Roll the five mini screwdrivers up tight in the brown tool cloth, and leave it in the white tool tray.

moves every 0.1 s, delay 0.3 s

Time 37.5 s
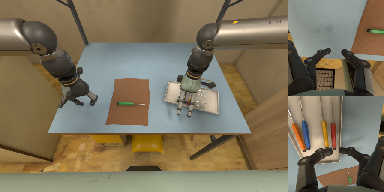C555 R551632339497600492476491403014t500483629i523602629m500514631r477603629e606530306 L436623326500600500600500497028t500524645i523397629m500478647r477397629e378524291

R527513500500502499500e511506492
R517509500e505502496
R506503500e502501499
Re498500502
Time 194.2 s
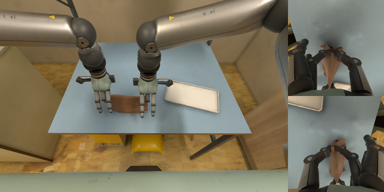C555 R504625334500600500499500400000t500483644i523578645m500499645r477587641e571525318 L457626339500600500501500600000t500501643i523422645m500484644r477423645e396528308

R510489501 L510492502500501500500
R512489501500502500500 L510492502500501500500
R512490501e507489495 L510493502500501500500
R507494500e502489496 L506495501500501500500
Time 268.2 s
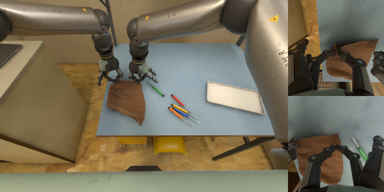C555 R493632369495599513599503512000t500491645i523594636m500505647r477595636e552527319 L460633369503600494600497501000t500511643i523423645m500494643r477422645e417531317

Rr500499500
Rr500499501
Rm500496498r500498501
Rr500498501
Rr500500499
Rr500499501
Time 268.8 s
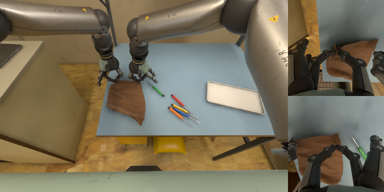C555 R493632369495599513599503512000t500490645i523590639m500505647r477594637e552527319 L460633369503600494600497501000t500511643i523423645m500494643r477422645e417531317

hold
hold
R498500500500502499500t500501499i500501499 L498501500
R496501502500503499500t500498499i500503498m500501499r500502498 L495502502501500499500
R495503503500504499500t500490500i500508494m500511500r500507494 L493503502
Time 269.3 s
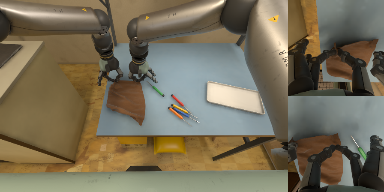C555 R493632369495599513599503512000t500490645i523590639m500505647r477592638e552527319 L460633369503600494600497501000t500511643i523423645m500494643r477422645e417531317

R495503503500504499500t500485500i500511492m500518500r500509493 L493503502500499499500
R495503503500504499500i500510492m500517501r500510492 L494503502500499499500
R497502503501504498500 L495503502501500499500
R497503502501503498500t500496500m500505500 L497503501
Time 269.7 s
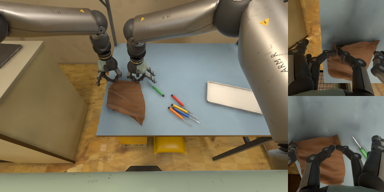C555 R491633370497599513600502507005t500486644i523595636m500509646r477595635e548528319 L458634370504600495600496501000t500511643i523423645m500494643r477422645e415531317

R497504503500502499500 L498502501
R498505503500502499500 L499502501
R499505503m500499500 L500503501
R500503501t500501500i500503497 L500502500
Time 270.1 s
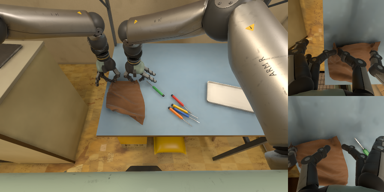C555 R489635372500599514600499502030t500476645i523601631m500523647r477602629e543531319 L455636371505600495600495502000t500511643i523423645m500494643r477422645e414533317

R501500500
hold
hold
hold
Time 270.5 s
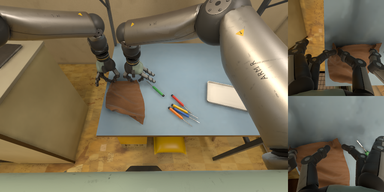C555 R488637373501599514600499501029t500476645i523601631m500522647r477603629e540533319 L455637372505600495600495502000t500511643i523423645m500494643r477422645e414534317

hold
R498500499500494499500i500502498m500499500e495506500 L501499499500500498500
R494501500500487498500t500503500m500497500 L500498499500500496500
R493502500501486499500t500506499i500501499m500490497r500498501e492508500 L499498499500500496500
R494502500501488499500t500500501i500502498m500499500r500501500e497511501 L499499499500500496500
R497503499500493499500t500500501m500499500e497512501 L501499498500500496500
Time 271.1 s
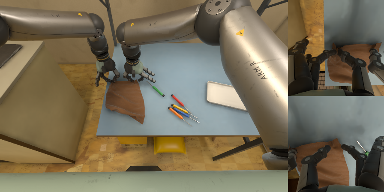C555 R488636373501599514600498502028t500476645i523601631m500522647r477603629e540534319 L455637372505600495600495502000t500511643i523423645m500494643r477422645e414534317

R499504499t500508498i500501499m500489497r500498502 L501499499500499496500
R500505499t500501500i500503497m500501501r500501500 L500498499500499496500
R500504499i500504496m500502501 L500498499500500496500
R501502499i500504496
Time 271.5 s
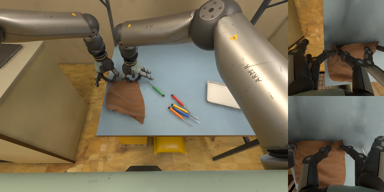C555 R485638374501599514598496521022t500478645i523600632m500518646r477602629e538537319 L455637372512599495599488502000t500511643i523423645m500494642r477422645e410535316

Ri500503498
hold
Ri500504496
Rt500498501i500502498
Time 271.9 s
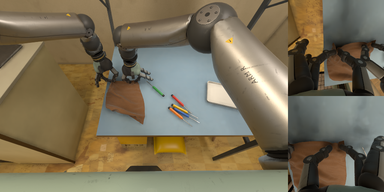C555 R485640374501599514598496522018t500481644i523599632m500517646r477603629e537538319 L455637372517598495598483502000t500511643i523423645m500494642r477422645e407536315

R501501498
hold
R501502499
hold
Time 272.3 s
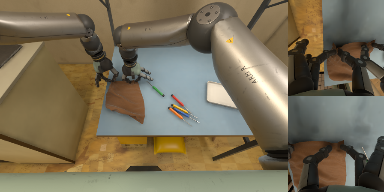C555 R485640374501599514598496521020t500481644i523602629m500518647r477603629e537538319 L455637372517598495598483502000t500511643i523423645m500494642r477422645e407536315

Rt500497501
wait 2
Rt500499501m500498500
Rt500503501m500495500
Rt500504501
Rm500495500
R502503499t500505500m500495500
Rt500505500m500495500
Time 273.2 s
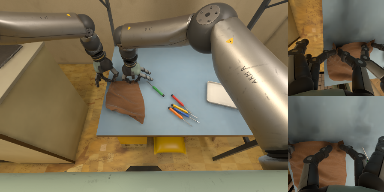C555 R484640374501599514598496522016t500482645i523602629m500516647r477603629e537539320 L455637372517598495598483502000t500511643i523423645m500494642r477422645e407536315

Rt500505500m500495500
R504502499t500505500m500494500
Rt500506500m500494500
Rt500506500m500494500
